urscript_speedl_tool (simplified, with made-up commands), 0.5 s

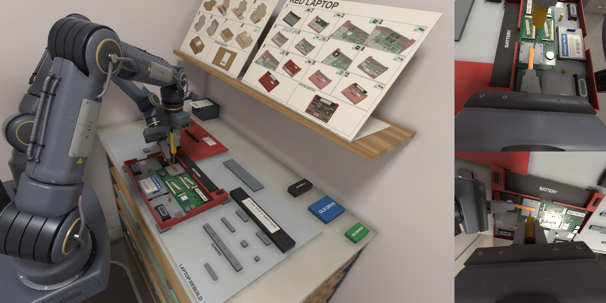R -140 466 735, 0 100 0, 80 0 -60, 16. L -176 571 789, 42 70 -58, -81 0 -59, 0. Base. Camera 620, 5 55 83, 100 -10 0

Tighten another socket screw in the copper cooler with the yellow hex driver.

right: speedl(in_tool([0.023, -0.010, 0.000, 0.00, -0.01, -2.10]), a=5)
right: rq_move(255)
left: speedl(in_tool([0.000, 0.000, 0.000, 0.00, 0.00, 0.00]), a=5)
left: rq_move(255)
set_base([0.000, 0.000, 0.000])
